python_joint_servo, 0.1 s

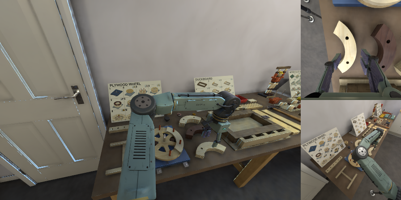R joints 4 109 89 94 -109 -89 -9, 541 -421 72, -1 0 -100, 100 0 -1, 55. Torso joints 578. Base. Camera 244 -19 533, 85 -19 -49, -21 -98 0
arm.servo_j([0.076, 1.896, 1.560, 1.647, -1.901, -1.559, -0.149])
arm.gripper.move(0.055)
torso.move(0.578)
base.move(0.000, 0.000, 0.000)

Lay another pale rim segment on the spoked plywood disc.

arm.servo_j([0.073, 1.878, 1.572, 1.659, -1.883, -1.544, -0.153])
